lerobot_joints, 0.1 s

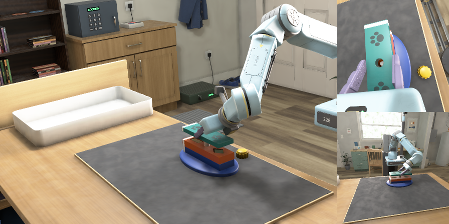R joints 9 61 31 74 138 -105 168, 683 -73 913, -3 -77 -63, -100 3 0, 55. Torso joints 517. Camera 1510 968 1437, -51 -80 -33, -82 56 -8
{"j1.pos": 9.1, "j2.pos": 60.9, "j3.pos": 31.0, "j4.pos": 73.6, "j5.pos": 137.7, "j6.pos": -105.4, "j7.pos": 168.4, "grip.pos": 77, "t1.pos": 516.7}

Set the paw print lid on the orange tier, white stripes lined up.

{"j1.pos": 8.8, "j2.pos": 61.8, "j3.pos": 30.5, "j4.pos": 73.5, "j5.pos": 137.1, "j6.pos": -104.6, "j7.pos": 168.8, "grip.pos": 63, "t1.pos": 516.8}
